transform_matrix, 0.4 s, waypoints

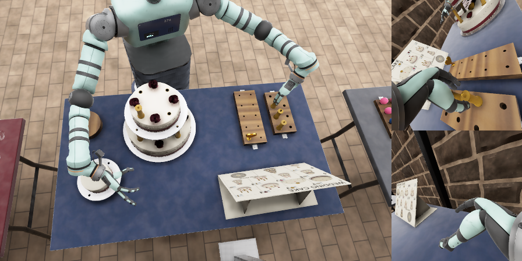R 703 -307 164, 4 86 -51, 100 -4 0, 81, tips 13 -1 104, 18 79 105, 3 128 86. L 561 435 113, 0 0 -100, -50 87 0, 38, tips 12 -14 105, 18 -65 106, 3 -64 105. Base. Camera 960 -204 1117, -35 19 -92, 37 93 5
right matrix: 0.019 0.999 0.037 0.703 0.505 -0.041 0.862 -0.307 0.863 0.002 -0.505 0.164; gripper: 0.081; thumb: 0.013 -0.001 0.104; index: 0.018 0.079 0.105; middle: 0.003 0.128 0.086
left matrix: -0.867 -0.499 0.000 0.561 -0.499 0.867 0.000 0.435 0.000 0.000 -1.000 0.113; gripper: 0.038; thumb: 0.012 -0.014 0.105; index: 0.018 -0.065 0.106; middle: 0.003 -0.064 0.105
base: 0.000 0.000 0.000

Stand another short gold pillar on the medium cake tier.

right matrix: 0.019 0.999 0.036 0.703 0.505 -0.041 0.862 -0.306 0.863 0.002 -0.505 0.164; thumb: 0.013 0.000 0.104; index: 0.018 0.078 0.105
left matrix: -0.867 -0.499 0.000 0.561 -0.499 0.867 0.000 0.437 0.000 0.000 -1.000 0.077; gripper: 0.020; thumb: 0.013 -0.023 0.105; index: 0.018 -0.053 0.106; middle: 0.003 -0.056 0.105
